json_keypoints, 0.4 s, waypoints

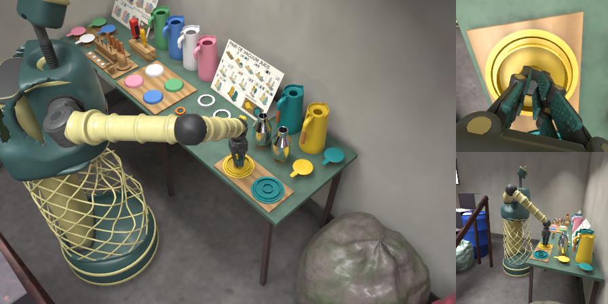R 759 -161 47, 0 0 -100, 99 12 0, 13. Base. Camera 471 -1505 1665, 12 65 -75, 98 -19 -1
{"arm": {"points": [758.8, -161.2, 167.4, 742.8, -163.5, 47.3, 775.9, -159.5, 47.5]}, "base": [0.0, 0.0, 0.000]}

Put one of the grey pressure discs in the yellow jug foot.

{"arm": {"points": [758.9, -161.3, 166.7, 723.2, -165.9, 46.5, 796.2, -157.2, 47.0]}}
